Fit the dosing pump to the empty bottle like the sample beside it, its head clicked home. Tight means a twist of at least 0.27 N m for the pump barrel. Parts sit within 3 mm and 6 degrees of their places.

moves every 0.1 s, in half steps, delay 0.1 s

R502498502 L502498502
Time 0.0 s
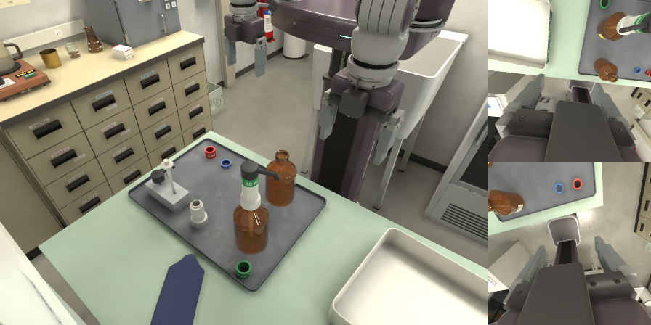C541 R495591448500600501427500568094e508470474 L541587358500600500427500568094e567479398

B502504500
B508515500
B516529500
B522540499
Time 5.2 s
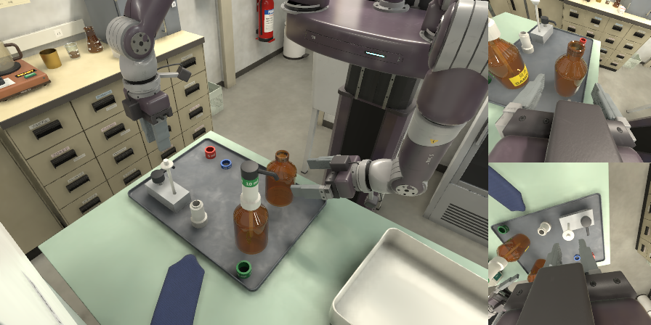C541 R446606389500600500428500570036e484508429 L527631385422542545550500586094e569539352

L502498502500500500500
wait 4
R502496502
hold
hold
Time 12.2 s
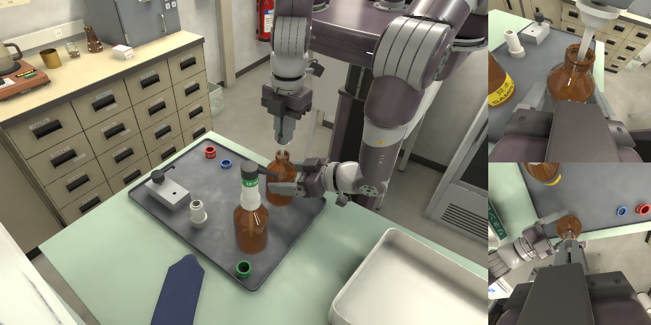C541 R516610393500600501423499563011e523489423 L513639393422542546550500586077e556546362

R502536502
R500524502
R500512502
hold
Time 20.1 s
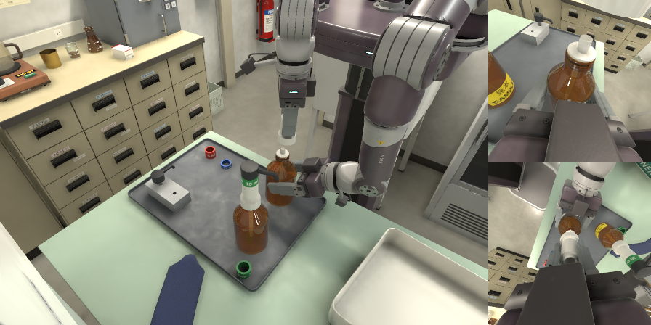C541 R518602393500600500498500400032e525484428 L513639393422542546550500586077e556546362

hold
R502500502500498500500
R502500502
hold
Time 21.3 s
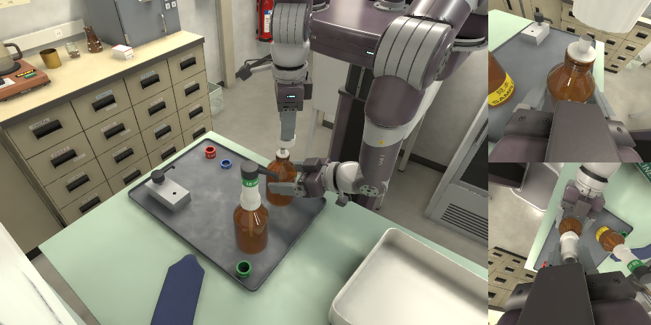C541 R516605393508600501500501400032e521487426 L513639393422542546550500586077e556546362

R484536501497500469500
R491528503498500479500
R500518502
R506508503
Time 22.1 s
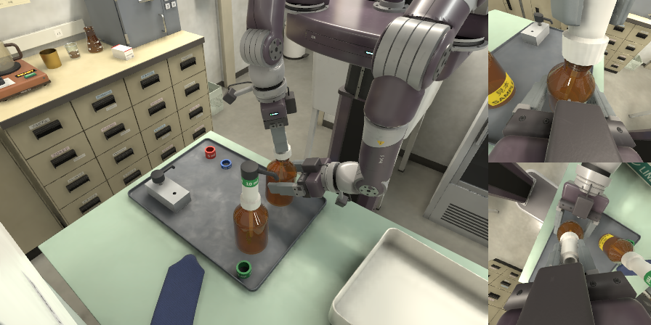C541 R515612393518598500500500400032e515494423 L513639393422542546550500586077e556546362

R508508501501500531500
R506508501500500520500
R504508501
R500508502
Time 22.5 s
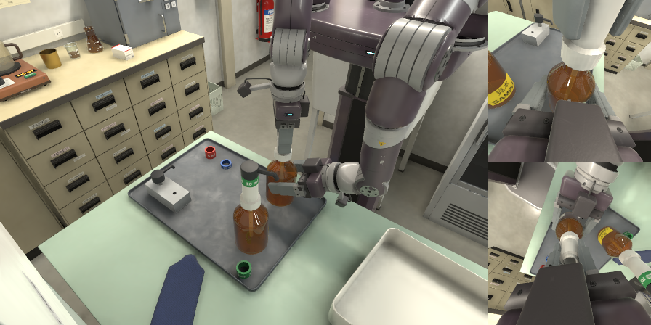C541 R516613393500600500500500400032e523493421 L514639393421541546550500587077e556547362

hold
hold
hold
hold
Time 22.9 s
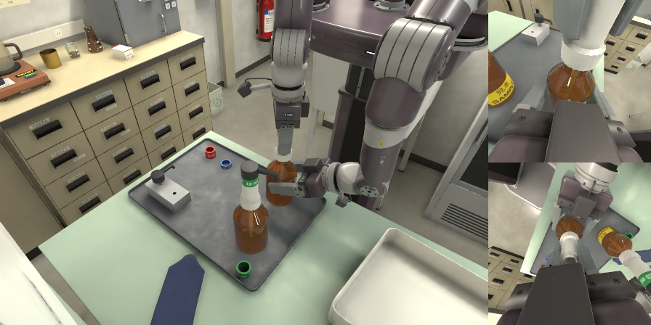C541 R516613393500600500500500400032e522493421 L514639393421541546550500586077e556547362

R499508504498544500500
R500508502498588500500
R500508502500604500500
R500508502500606500500
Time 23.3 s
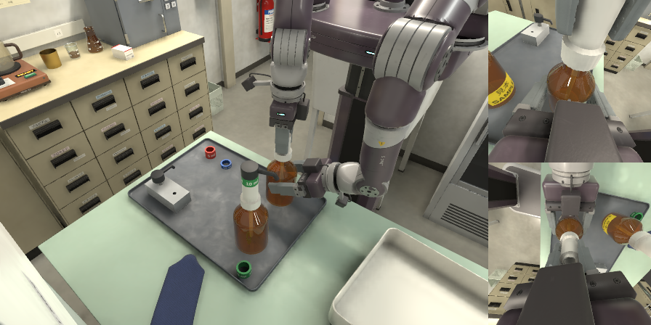C541 R516613393500600500460500409032e522493421 L513639393421541546550500586077e556547362

R499508504498606500500
R499508504498606500500
R500508502500606500500
R500508502500608500500
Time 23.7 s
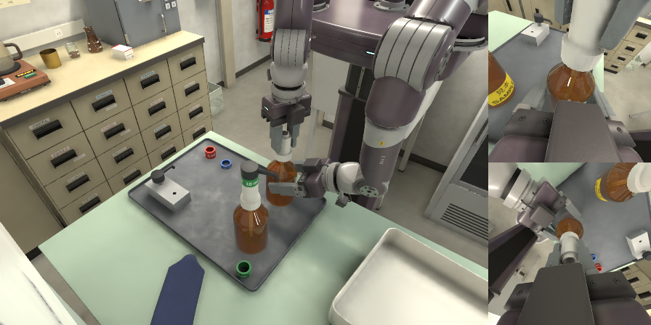C541 R516614393500600500407500464032e523493421 L513639393421541546550500586077e556547362

R499508504498608500500
R499508504498606500500
R499508504498606498500
R499508504498606498500
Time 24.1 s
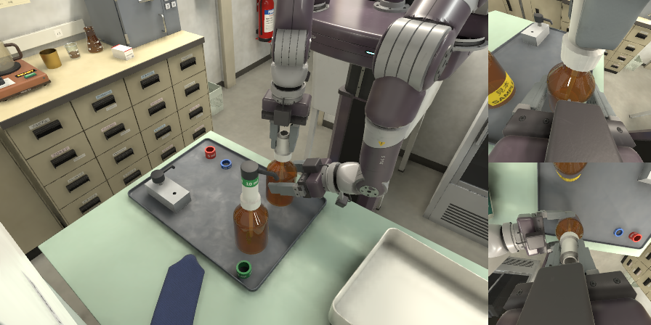C541 R516614393500600500413500549032e523493421 L513639393421542546550500586077e556547362

R501508504500608498500
R502508502500608500500
R501508504498606500500
R501508504498606498500
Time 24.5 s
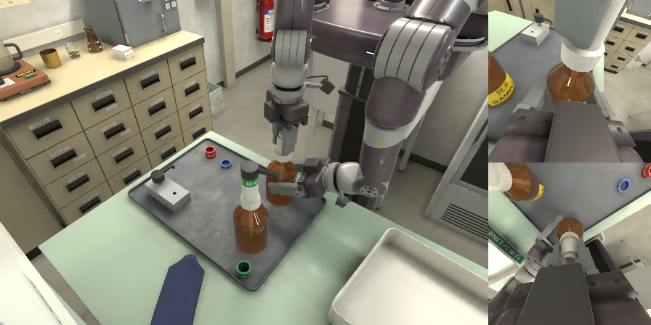C541 R516614393499600500465499594032e523493421 L513639393421541546550500586077e556547362

R499508504498608498500
R501508504498608498500
R502508502498606498500
R502508502498606500500
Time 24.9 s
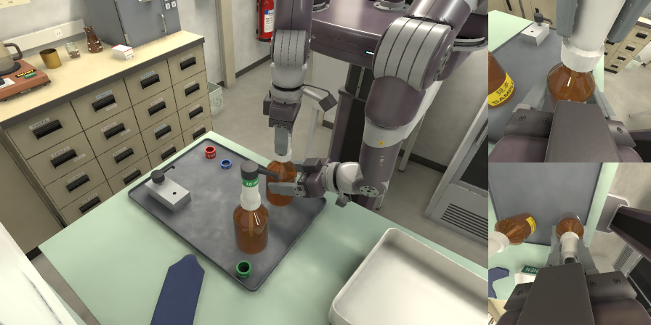C541 R516614393500600500542500591032e523493421 L513639393421542546550500586077e556546362

R502508502498606500500
R501508504498606500500
R501508504498608500500
R501508504498600500500
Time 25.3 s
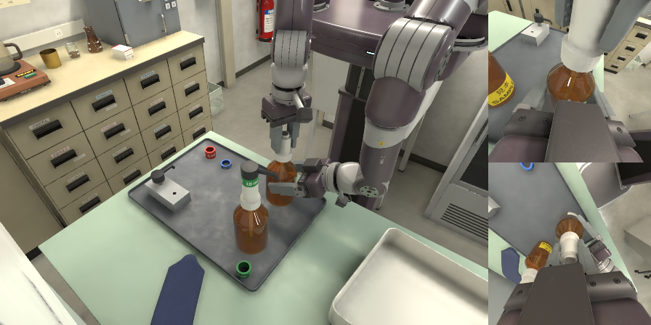C541 R516614393500600501597500525032e523493421 L513639393421541546550500586077e556547362

R502508502498562500500
R501508504498524500500
hold
hold
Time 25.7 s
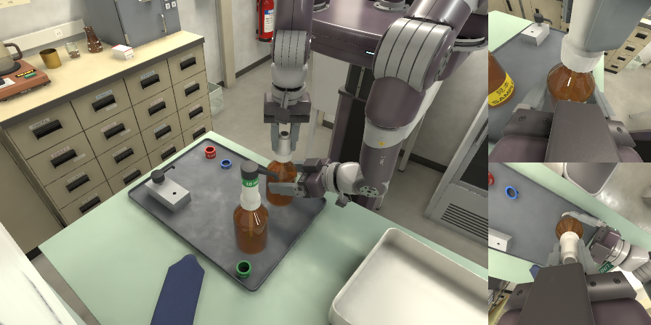C541 R516614393500600500600500497032e523493421 L513639393421541546550500586077e556547362

R499508504500500500511
hold
hold
hold
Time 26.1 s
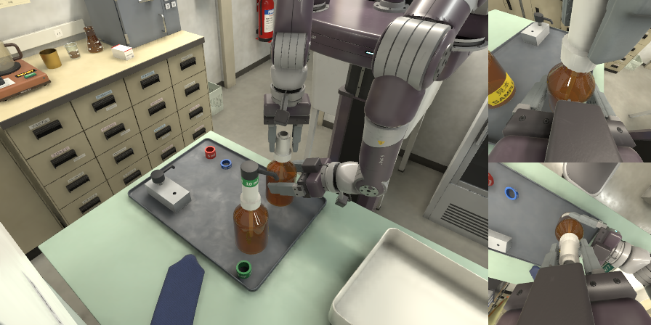C541 R516615393500600500600500497043e523494421 L513639393422542546550500586077e556546362

R502496502498494500500
R502498502500456500500
R502498502500418500500
R502498502500400500500
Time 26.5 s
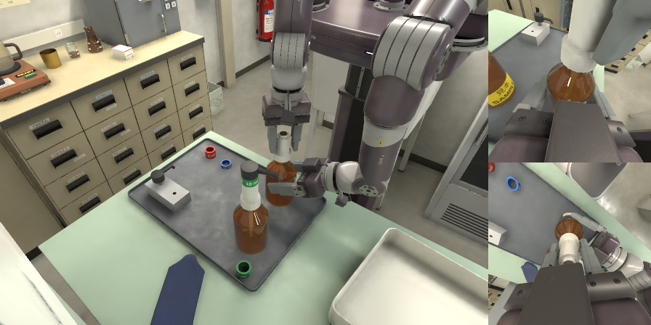C541 R516615393500600500598500519043e523494421 L513639393422542545550500586077e556546362

R500498502500396502500
R500498502500394502500
R502498502500396500500
R502500502500396500500
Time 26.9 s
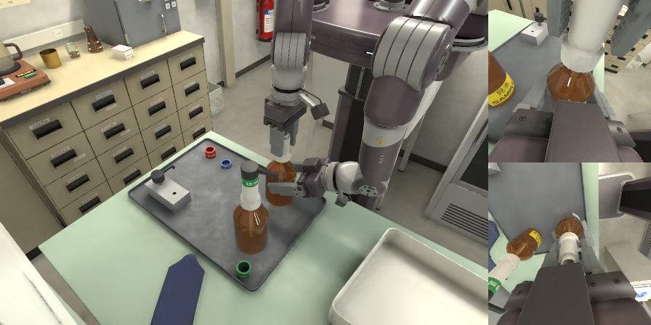C541 R516615393500600500556500583043e523494421 L513639393422542546550500586077e556546362

R500500502500396500500
R500498502500396500500
R502498502500396502500
R502498502500394502500
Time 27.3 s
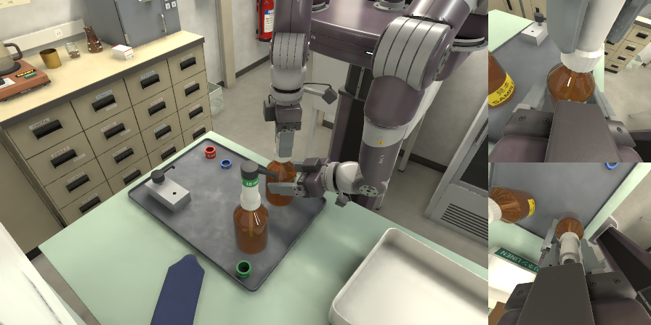C541 R516615393500600500482500598043e522494421 L513639393422542546550500586077e556546362

R502498502500394500500
R500498502500396500500
R500500502500396502500
R500500502500396502500
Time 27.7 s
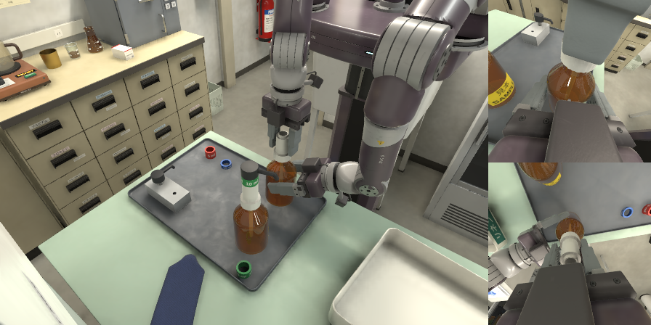C541 R516615393500600500412500548043e523494421 L513639393422542546550500586077e556546362

R502498502500396502500
R502498502500396502500
R502498502502396500500
R500498502502396500500
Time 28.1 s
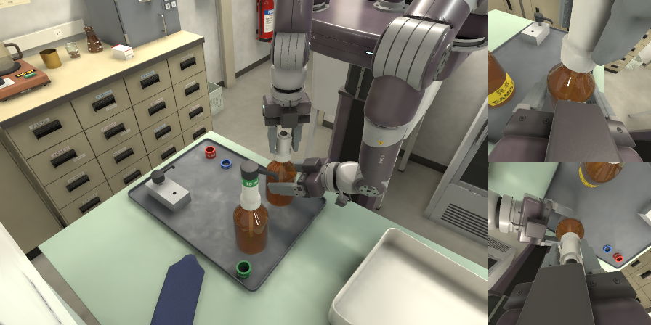C541 R516615393500600500404500473043e523494421 L513639393422542546550500586077e556546362

R499498504500396502500
R501500504500394502500
R502498502500394500500
R500498502500396500500
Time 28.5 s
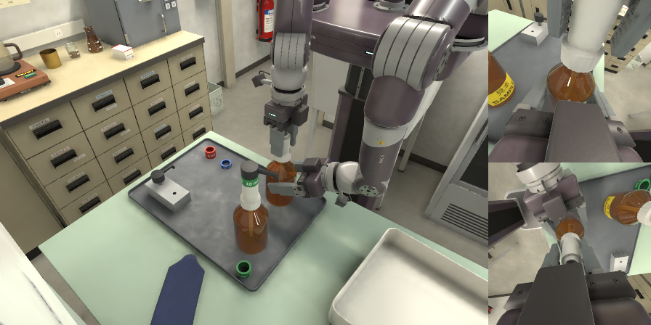C541 R516615393500600500443500417043e523494421 L513639393422542546550500586077e556546362

R500498502500396502500
R502498502500396502500
R502498502500396500500
R500500502500396500500
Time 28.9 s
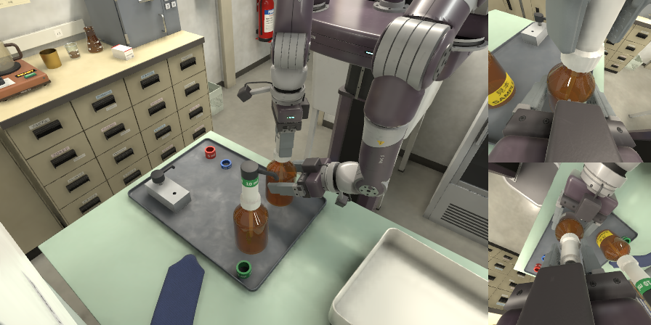C541 R516615393500600500527500404043e523494421 L513639393422542546550500586077e556546362

R500500502500396502500
R502498502500396502500
R502498502500402500500
R500498502500438500500
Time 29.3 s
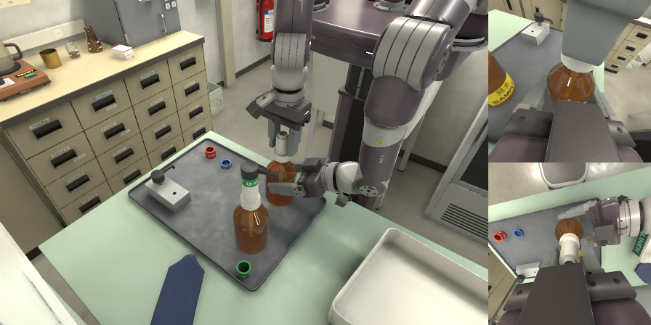C541 R516615393500600500582500442043e523494421 L513639393422542546550500586077e556546362

hold
hold
hold
R502498502500500500485
hold
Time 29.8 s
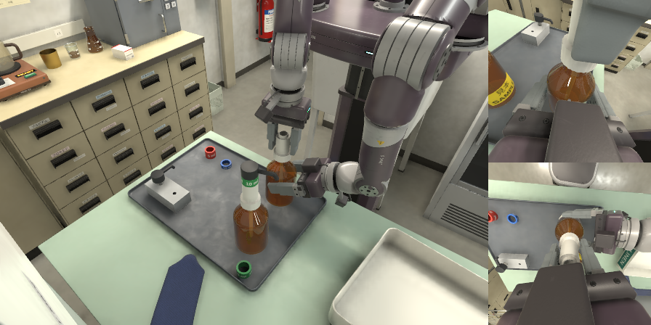C541 R516615393500600500591500458043e523494421 L513639393422542546550500586077e556546362

hold
hold
R502498502498524500495
R502498502498566500500
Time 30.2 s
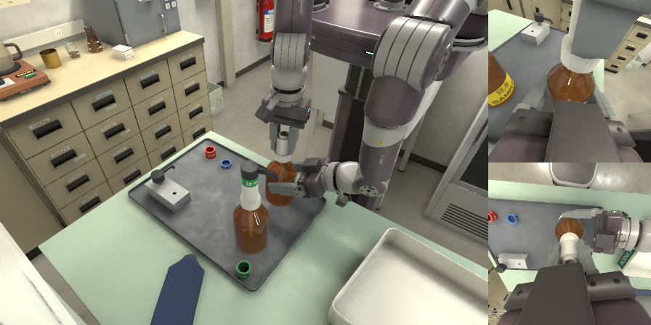C541 R516615393500600500590500456032e523494421 L513639393422542546550500586077e556546362

R500498502500594500500
R500498502500602498500
R502498502498604500500
R502498502498604500500
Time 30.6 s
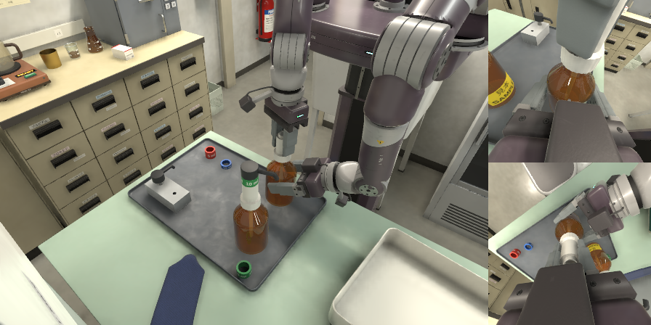C541 R516615393500600500542500409032e523494421 L513639393422543546550500586077e556546362

R502498502500604498500
R502498502498606498500
R502498502498604500500
R502498502498604498500
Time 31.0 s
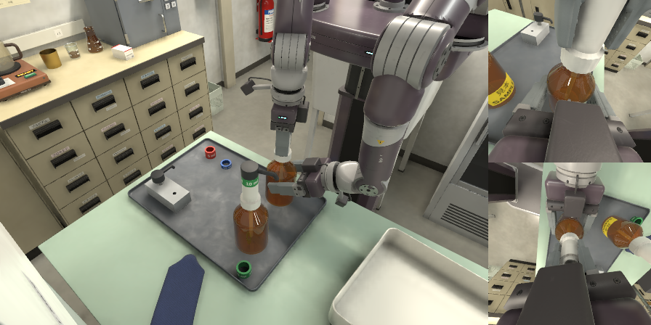C541 R516615393499600500457500410032e523494421 L513639393422543545550501586077e556546362

R500498502498604498500
R500498502498604498500
R502498502498606500500
R502500502498606500500
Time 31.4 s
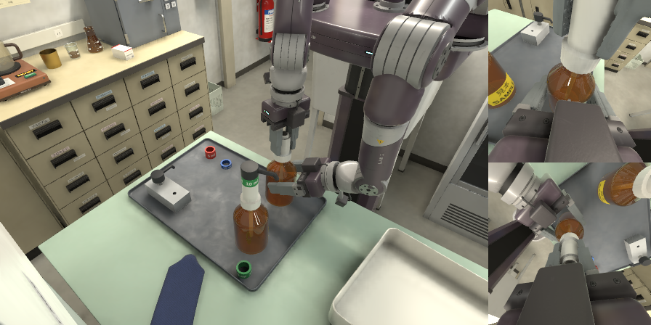C541 R516615393499600500406500467032e523495421 L513639393422543545551501586077e556546362

R502500502498604498500
R502500502498604498500
R502500502498604500500
R502500502498604500500
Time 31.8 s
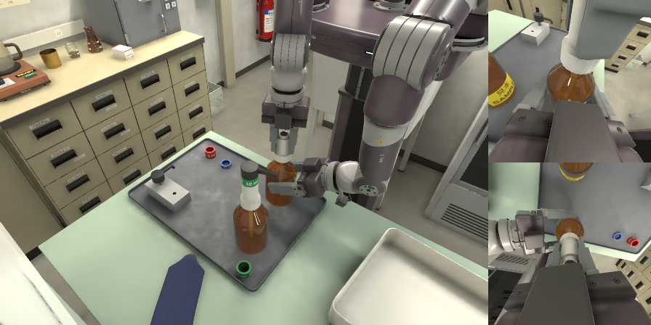C541 R516615393500600501409499542032e523495421 L513639393422542545550501586077e556546362

R502500502498604500500
R502500502498604500500
R502500502498604500500
R502500502498604500500
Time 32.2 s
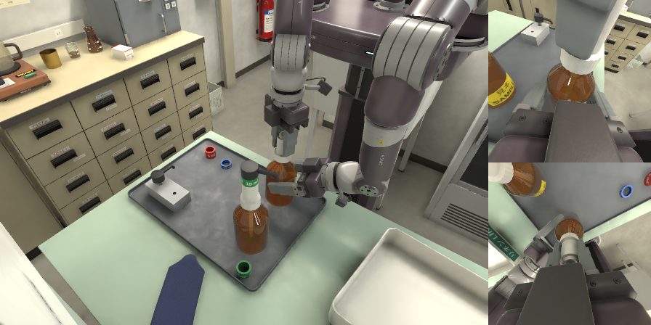C541 R516616393500600501456499590032e523495421 L513639393422542545550501586077e556546362

R502500502498604500500
R502500502498604500500
R502498502498604500500
R502498502498606500500
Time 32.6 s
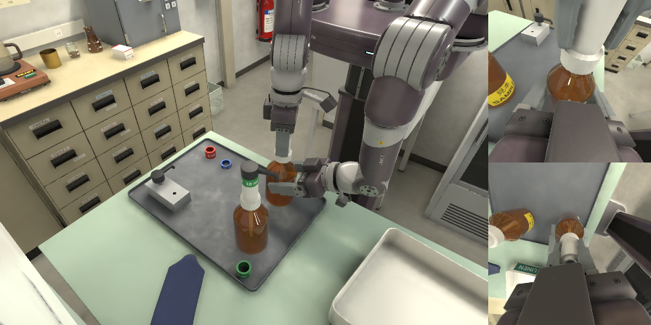C541 R516616393500600501532499595032e523495421 L513639393422542546550501586077e556546362

R502500502498606500500
R502498502498604500500
R502498502498604500500
R502498502500604500500
